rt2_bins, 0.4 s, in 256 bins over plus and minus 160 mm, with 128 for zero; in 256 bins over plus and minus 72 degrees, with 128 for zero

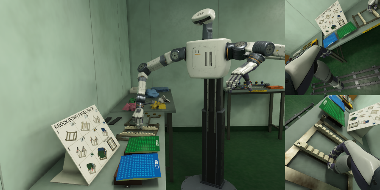R 381 -389 853, 2 4 -100, 93 36 3, 11, tips 15 34 125, 24 59 126, 6 60 125, -10 43 56, -22 42 51. L 476 294 1174, 0 0 -100, -64 77 0, 96, tips 15 12 123, 21 -106 124, 4 -106 125, -13 -107 122, -28 -104 102. Base. Camera 1575 488 1336, -80 -57 -16, -57 82 -5

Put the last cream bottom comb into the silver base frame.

0 128 128 125 128 128 128 255 127 113 133 129 135 131 128 133 130 128 128 128 128 128 128 128 128 128 128 128 128 0 128 128 128 128 128 128 128 128 128 128 128 128 128 128 128 128 128 128
